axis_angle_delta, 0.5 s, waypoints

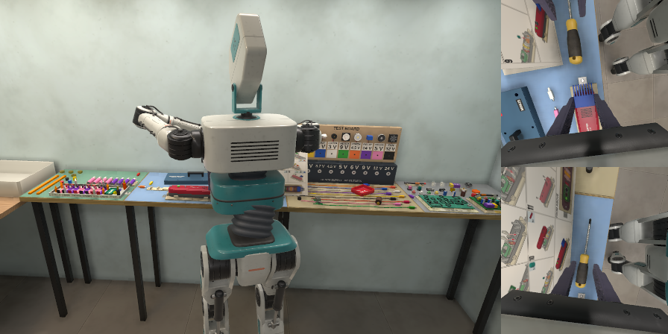R 331 -79 90, -1 0 -100, -95 30 0, 42. L 375 97 71, 0 0 -100, -96 27 0, 46. Base. Camera -1049 264 712, 91 -23 -35, -24 -97 2

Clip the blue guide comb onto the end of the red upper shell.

right position: 0.0 -0.2 0.0; rotation: -0.01 -0.01 1.00 0.2
left position: 0.0 0.0 0.1; gripper: 6.1
